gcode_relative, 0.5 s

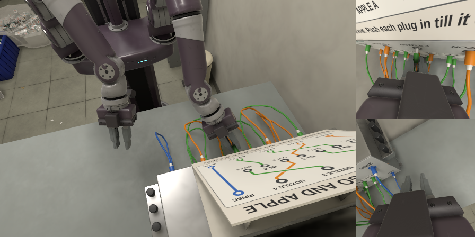R 525 -43 1100, 55 -16 -82, -29 -96 -1, 25. L 604 294 1055, 56 40 -73, 0 -87 -48, 14. Base. Camera 777 87 1625, -48 9 -87, 25 97 -4

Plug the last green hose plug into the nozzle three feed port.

T1 G91 G1 X-0.6 Y-0.1 Z0.3
T2 G91 G1 X19.3 Y0.5 Z0.3 A-0.4 B-1.5 C0.1 S0.0
